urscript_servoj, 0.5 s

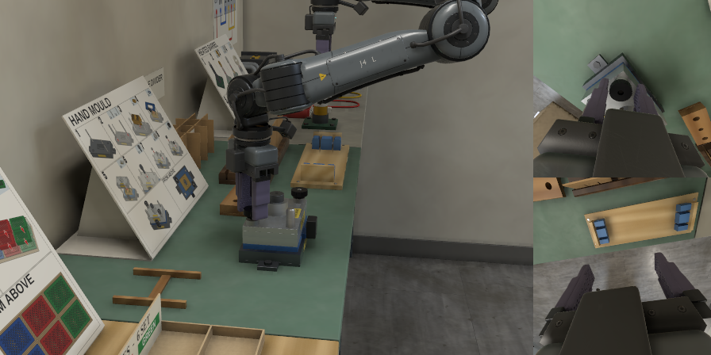R joints -30 7 -12 133 1 -103 12, 250 -200 284, 0 0 -100, 0 -100 0, 94. L joints -10 10 11 86 -44 -73 75, 338 326 98, 0 0 -100, 66 -75 0, 41. Torso joints 727. Base. Camera 148 1473 536, 13 -94 -31, -99 -14 1
servoj([-0.5157, 0.1233, -0.2014, 2.3280, 0.0255, -1.7992, 0.2108]) # right
rq_move(0) # right
servoj([-0.1793, 0.1702, 0.1861, 1.5093, -0.7710, -1.2817, 1.3091]) # left
rq_move(143) # left
set_torso([0.727])
set_base([0.000, 0.000, 0.0000])

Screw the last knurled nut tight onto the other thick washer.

servoj([-0.2080, -0.0049, 0.2465, 1.5663, -0.1808, -1.3571, 1.8200]) # left
rq_move(252) # left
set_base([0.000, 0.000, -0.0002])
